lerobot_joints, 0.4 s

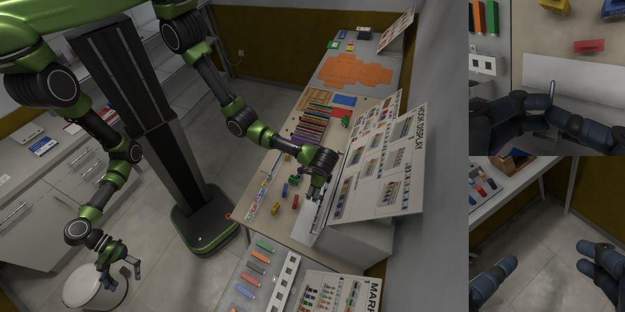R joints 46 -17 114 53 -85 50, 430 -399 195, 60 -22 -77, -34 -94 1, 64, tips 0 -41 145, 12 40 146, -12 40 146. L joints 13 30 64 -20 -97 -82, 637 336 178, 13 -31 -94, -36 87 -34, 0, tips 0 7 127, 12 -5 130, -12 -5 130. Torso joints 811. Base. Camera 829 -101 996, -55 32 -77, 61 78 -12
{"right_j1.pos": 45.9, "right_j2.pos": -16.7, "right_j3.pos": 113.8, "right_j4.pos": 52.5, "right_j5.pos": -85.1, "right_j6.pos": 49.9, "right_grip.pos": 51, "right_thumb_x.pos": 0.0, "right_thumb_y.pos": -41.1, "right_thumb_z.pos": 145.2, "right_index_x.pos": 11.5, "right_index_y.pos": 40.0, "right_index_z.pos": 146.3, "right_middle_x.pos": -11.5, "right_middle_y.pos": 40.0, "right_middle_z.pos": 146.3, "left_j1.pos": 12.5, "left_j2.pos": 29.8, "left_j3.pos": 64.3, "left_j4.pos": -20.3, "left_j5.pos": -96.9, "left_j6.pos": -81.9, "left_grip.pos": 0, "left_thumb_x.pos": 0.0, "left_thumb_y.pos": 6.5, "left_thumb_z.pos": 127.1, "left_index_x.pos": 11.5, "left_index_y.pos": -4.7, "left_index_z.pos": 129.9, "left_middle_x.pos": -11.5, "left_middle_y.pos": -5.1, "left_middle_z.pos": 129.7, "t1.pos": 810.9, "forward.pos": 0.0, "left.pos": 0.0, "turn_left.pos": 0.0}

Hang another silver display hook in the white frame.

{"right_j1.pos": 45.9, "right_j2.pos": -16.7, "right_j3.pos": 113.8, "right_j4.pos": 52.5, "right_j5.pos": -85.1, "right_j6.pos": 50.0, "right_grip.pos": 51, "right_thumb_x.pos": 0.0, "right_thumb_y.pos": -41.4, "right_thumb_z.pos": 145.3, "right_index_x.pos": 11.5, "right_index_y.pos": 40.4, "right_index_z.pos": 146.3, "right_middle_x.pos": -11.5, "right_middle_y.pos": 40.4, "right_middle_z.pos": 146.3, "left_j1.pos": 10.6, "left_j2.pos": 32.6, "left_j3.pos": 59.5, "left_j4.pos": -24.8, "left_j5.pos": -96.4, "left_j6.pos": -79.9, "left_grip.pos": 0, "left_thumb_x.pos": 0.0, "left_thumb_y.pos": -7.1, "left_thumb_z.pos": 116.3, "left_index_x.pos": 11.5, "left_index_y.pos": 7.2, "left_index_z.pos": 121.9, "left_middle_x.pos": -11.5, "left_middle_y.pos": 6.9, "left_middle_z.pos": 121.8, "t1.pos": 810.9, "forward.pos": 0.0, "left.pos": 0.0, "turn_left.pos": 0.0}
